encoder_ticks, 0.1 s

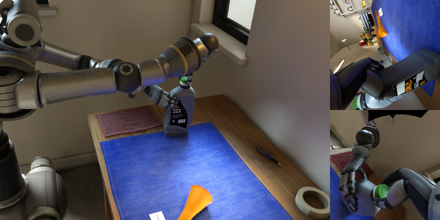R joints 115 10 -60 29 100 -98 -77, 775 -78 256, 0 0 -100, -18 98 0, 35, tips 16 13 104, 19 59 105, 4 61 106, -11 54 103, -23 55 92. L joints 80 24 -66 102 25 -39 -38, 725 -71 154, 91 -8 -42, 9 100 0, 51, tips 12 -12 104, 17 -76 105, 3 -76 105, -11 -77 102, -24 -75 91. Torso joints 164. Camera 317 -1031 787, 31 78 -54, 94 -34 5
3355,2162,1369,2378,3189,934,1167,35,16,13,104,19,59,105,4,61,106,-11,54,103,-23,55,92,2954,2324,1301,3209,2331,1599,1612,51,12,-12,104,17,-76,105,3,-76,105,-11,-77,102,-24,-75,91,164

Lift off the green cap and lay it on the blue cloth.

3374,2147,1369,2346,3185,922,1158,19,10,30,101,17,48,103,4,54,104,-11,51,102,-23,55,92,2949,2327,1301,3217,2329,1596,1615,36,17,-31,101,18,-67,105,3,-69,104,-11,-74,102,-24,-73,92,163
